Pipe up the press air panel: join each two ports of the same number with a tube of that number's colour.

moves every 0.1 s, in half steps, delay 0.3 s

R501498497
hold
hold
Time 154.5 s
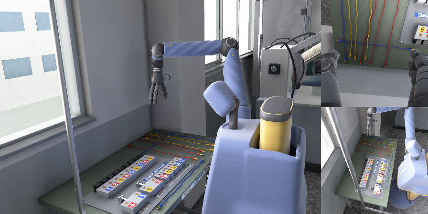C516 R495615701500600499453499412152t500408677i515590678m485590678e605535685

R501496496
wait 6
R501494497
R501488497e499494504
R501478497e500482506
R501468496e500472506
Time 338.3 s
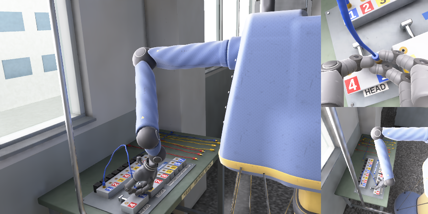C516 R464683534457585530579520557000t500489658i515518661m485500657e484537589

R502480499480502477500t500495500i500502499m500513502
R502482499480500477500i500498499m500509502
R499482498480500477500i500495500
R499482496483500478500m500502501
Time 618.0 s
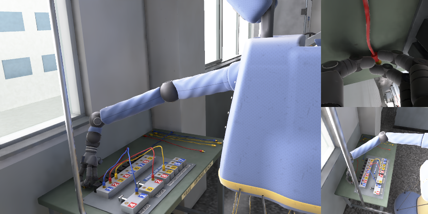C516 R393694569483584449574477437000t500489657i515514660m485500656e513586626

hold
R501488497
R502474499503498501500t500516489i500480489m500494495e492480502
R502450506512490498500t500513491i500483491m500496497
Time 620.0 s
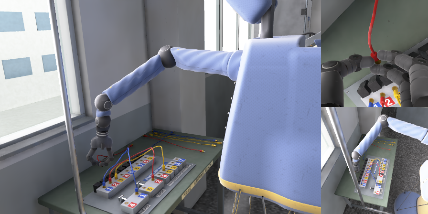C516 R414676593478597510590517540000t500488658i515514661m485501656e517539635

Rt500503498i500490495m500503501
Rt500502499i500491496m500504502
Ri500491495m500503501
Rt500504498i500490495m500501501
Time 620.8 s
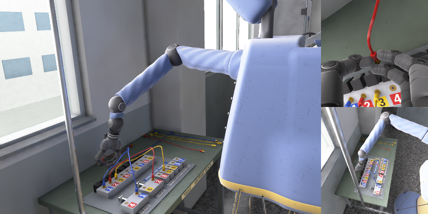C516 R420678594470595510583521552000t500487659i515513661m485503657e522539640

R524526490
R516514491
R508502493
R508498491
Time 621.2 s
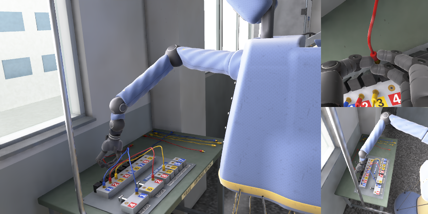C516 R423682593470595510583520552000t500488659i515513661m485503657e523541640

R508498493
R508498493
R508496493
R510494493t500507496i500488493m500499500
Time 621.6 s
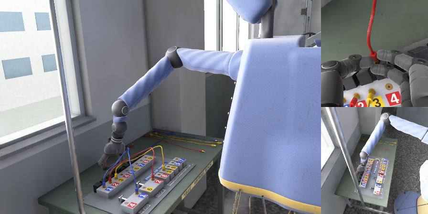C516 R425683592470595511583520552000t500488659i515513661m485503657e523542640

R510494493t500508495i500488492m500498499
R510492491t500509494i500487492
R510492491
R510492491m500499499
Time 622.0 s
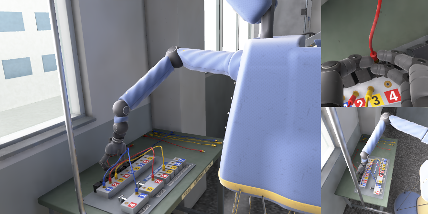C516 R426683591470595511583520552000t500487660i515513661m485503657e524541641

R508494493
R506494494
hold
hold
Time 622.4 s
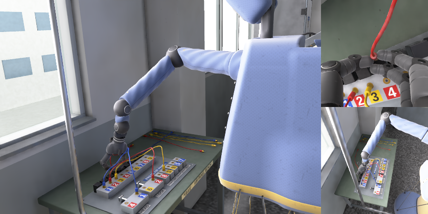C516 R428682590470595511583520552000t500486660i515514661m485501656e524541641

hold
hold
hold
hold
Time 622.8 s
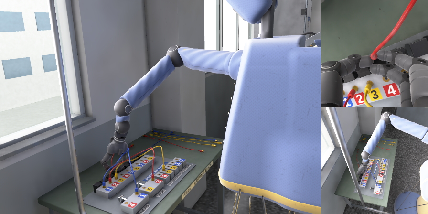C516 R428681590470595511583520552000t500486660i515514661m485501656e524540641

hold
hold
hold
hold
Rt500513491i500485490m500497498
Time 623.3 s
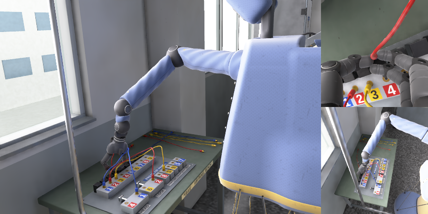C516 R428681590470595511583520552000t500486660i515514661m485501656e524540641

Rt500520486i500479487m500492495
Rt500522484i500477485m500491494
Rt500523483i500475484m500490494
Rt500524483
R503496497
Ri500474484m500491494
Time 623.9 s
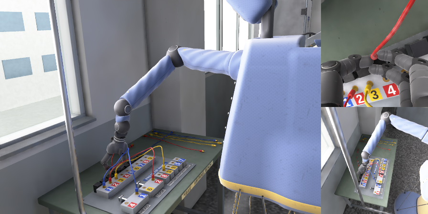C516 R428681590470595511583520552000t500487660i515514661m485499655e524540641

hold
hold
hold
hold
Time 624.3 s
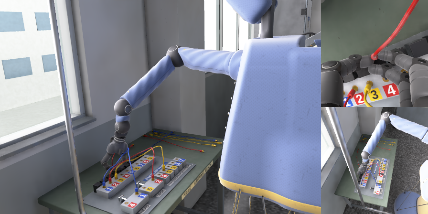C516 R428681590470595511583520552000t500487660i515514661m485498656e524540641

hold
hold
hold
hold
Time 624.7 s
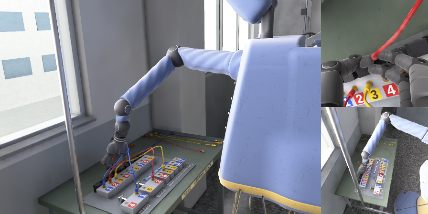C516 R428681590470595511583520552000t500487660i515514662m485498656e524540641

hold
Ri500473482m500490493
hold
hold
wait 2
